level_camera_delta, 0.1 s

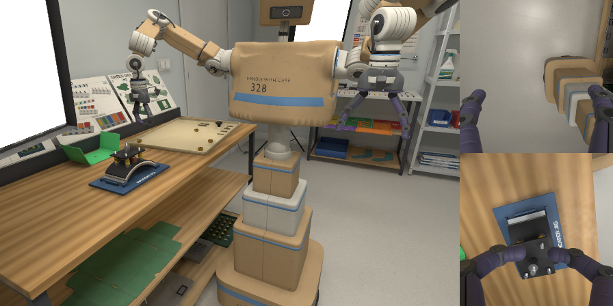R -344 291 1007, -1 100 0, 73 0 -69, 24, tips 0 -20 130, 0 20 130. L 343 200 621, 0 100 0, -90 0 43, 126, tips 0 75 146, 0 -74 147. Base. Camera 485, -1 38 93, 100 2 0

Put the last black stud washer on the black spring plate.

R524500505501539499499t500500500i500499500 L500500500
